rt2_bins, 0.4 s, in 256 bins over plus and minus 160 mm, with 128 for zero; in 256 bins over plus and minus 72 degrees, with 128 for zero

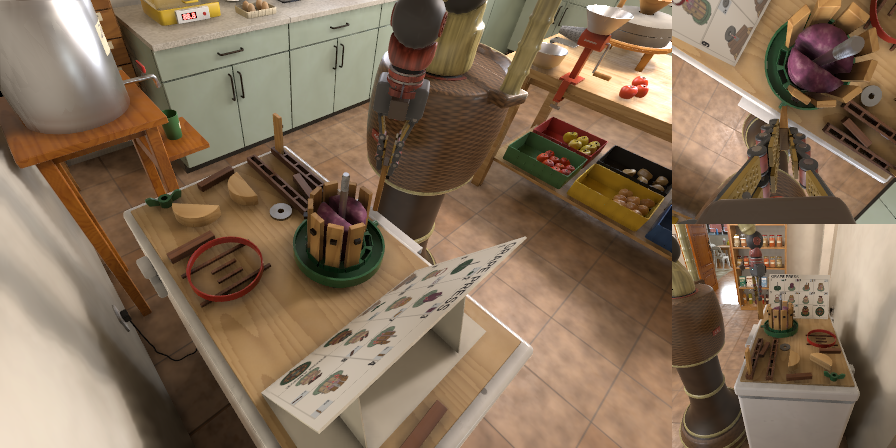R 345 234 224, 1 -2 -100, 75 -66 2, 11. Base. Camera 746 710 674, -35 -58 -73, -89 46 6

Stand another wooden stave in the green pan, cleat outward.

0 177 185 118 128 128 105 255 128 128 128
